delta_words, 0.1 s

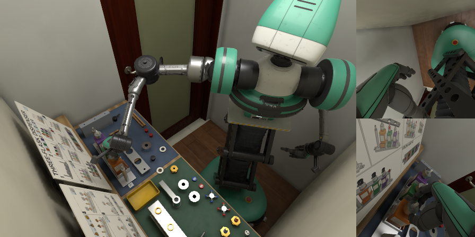R -284 843 514, 0 100 -1, -67 1 74, 20, tips 14 30 124, 24 68 125, 5 61 125, -10 43 56, -22 42 51. L 582 1012 639, -66 56 50, -69 -71 -12, 96, tips 15 12 123, 21 -106 124, 4 -106 125, -13 -107 122, -28 -104 102. Base. Camera 1846, 0 76 66, 100 0 0

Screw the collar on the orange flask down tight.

R right 1 down 1 tipaway 1 cw 15 close 14t501503499i500498500m500500500r499500500l500500500 L right 0 B500500500
